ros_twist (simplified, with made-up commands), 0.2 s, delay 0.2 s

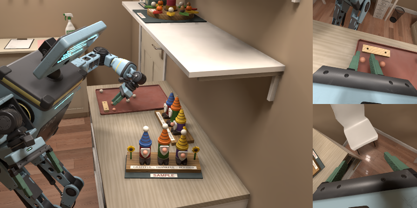R 367 -471 267, 55 -14 -82, -25 -97 0, 110. L 244 419 68, -62 -35 -70, -50 87 0, 29. Base. Camera 840 -1062 920, -20 86 -48, 97 25 5

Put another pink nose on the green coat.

right_twist: {linear: {x: 0.000, y: 0.000, z: 0.000}, angular: {x: 0.00, y: 0.00, z: 0.00}}
right_gripper: {position: 0.110}
left_twist: {linear: {x: 0.002, y: 0.000, z: -0.052}, angular: {x: 0.00, y: 0.00, z: 0.00}}
left_gripper: {position: 0.029}
cmd_vel: {linear: {x: 0.000, y: 0.000}, angular: {z: 0.00}}
